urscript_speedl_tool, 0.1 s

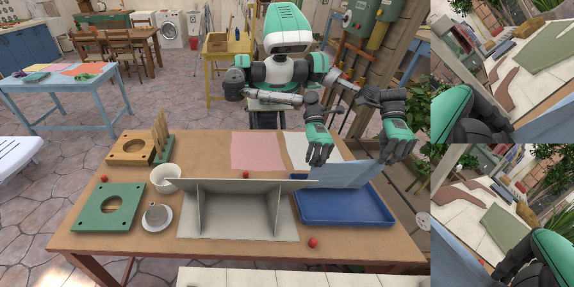R 337 503 492, -6 94 -33, 3 -33 -94, 0, tips 14 35 124, 20 48 124, 4 51 124, -13 46 122, -28 49 109. L 537 485 483, -12 94 -31, 16 32 93, 0, tips 12 -45 124, 22 -52 126, 3 -52 127, -13 -47 122, -27 -49 109. Base. Camera 696, -2 63 77, 100 3 0

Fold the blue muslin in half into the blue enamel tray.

speedl(in_tool([0.000, 0.038, 0.074, -0.08, -0.05, -0.01]), a=5) # right
rq_move(255) # right
set_thumb([0.000, 0.000, 0.000]) # right
set_index([0.000, 0.000, 0.000]) # right
set_middle([0.000, 0.000, 0.000]) # right
set_ring([0.000, 0.000, 0.000]) # right
set_little([0.000, 0.000, 0.000]) # right
speedl(in_tool([-0.012, -0.035, 0.074, 0.06, -0.02, 0.04]), a=5) # left
rq_move(254) # left
set_thumb([0.000, 0.000, 0.000]) # left
set_index([0.000, 0.000, 0.000]) # left
set_middle([0.000, 0.000, 0.000]) # left
set_ring([0.000, 0.000, 0.000]) # left
set_little([0.000, 0.000, 0.000]) # left
set_base([0.000, 0.000, 0.00])
